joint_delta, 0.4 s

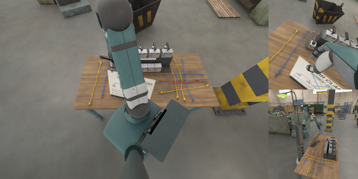R joints 29 25 129 5 38, 457 -184 1128, 5 40 -92, 46 -82 -33, 27, tips 15 26 124, 21 68 125, 4 67 126. Torso joints 880. Base. Head -51 63. Camera -21 124 1811, 28 -35 -89, -78 -62 0

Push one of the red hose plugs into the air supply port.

R517442478578501500t500499500i500500500m500500500 B500500500 E500500
